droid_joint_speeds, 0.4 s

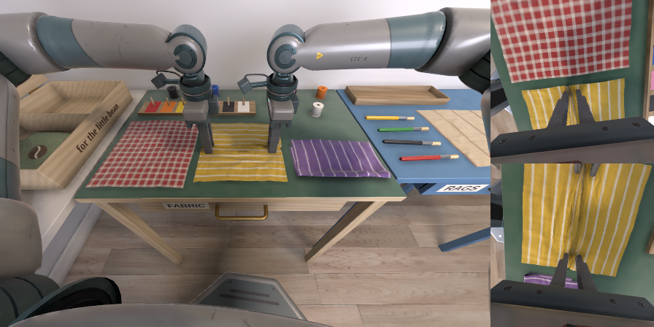R joints 107 20 -98 107 -75 83 -12, 533 -23 814, 0 0 -100, 99 13 0, 20. L joints 109 40 -99 120 104 -85 -5, 507 167 814, 0 -1 -100, 99 13 0, 20. Torso joints 471. Base. Camera 132 10 1193, 64 8 -76, 12 -99 0

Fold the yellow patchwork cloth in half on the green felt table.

[0.00, 0.01, 0.00, 0.00, 0.00, 0.00, 0.00, 0.93, 0.00, 0.00, 0.00, -0.01, 0.00, 0.00, -0.01, 0.93, 0.000, 0.000, 0.000, 0.000]
